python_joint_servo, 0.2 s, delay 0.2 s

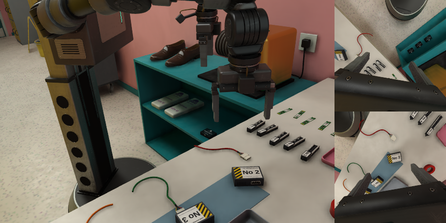R joints 108 26 -127 51 -77 31 9, 654 -398 199, 0 1 -100, 97 25 0, 110. L joints 124 -20 -126 73 -51 44 -172, 519 -95 244, 0 0 -100, 0 100 0, 110. Torso joints 690. Camera 682 -1015 542, -29 83 -47, 95 29 -8
right.servo_j([1.879, 0.455, -2.222, 0.894, -1.339, 0.540, 0.159])
right.gripper.move(0.110)
left.servo_j([2.162, -0.349, -2.200, 1.272, -0.883, 0.762, -3.000])
left.gripper.move(0.110)
torso.move(0.690)

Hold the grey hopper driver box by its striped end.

right.servo_j([1.861, 0.448, -2.228, 0.871, -1.327, 0.543, 0.152])
right.gripper.move(0.096)
left.servo_j([2.162, -0.349, -2.201, 1.271, -0.883, 0.763, -3.000])
